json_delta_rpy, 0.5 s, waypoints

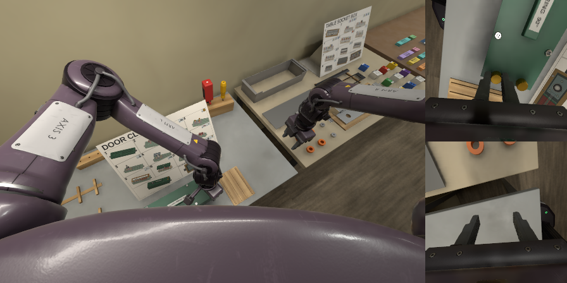R 495 -342 121, 0 0 -100, -93 -37 0, 58. L 292 14 75, 0 0 -100, 73 68 0, 18. Base. Head 0 60. Camera 125 -4 769, 49 0 -87, 0 -100 0

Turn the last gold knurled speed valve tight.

{"right": {"position": {"x": -0.5, "y": 0.7, "z": 0.5}}, "left": {"position": {"x": -2.2, "y": 1.6, "z": 0.5}, "rotation": {"roll": 0.1, "pitch": 0.0, "yaw": -58.7}, "grip": 0.00}, "base": {"forward": 0.0, "left": 0.1, "turn_left": 0.0}, "head": {"pan": 0.0, "tilt": -0.1}}
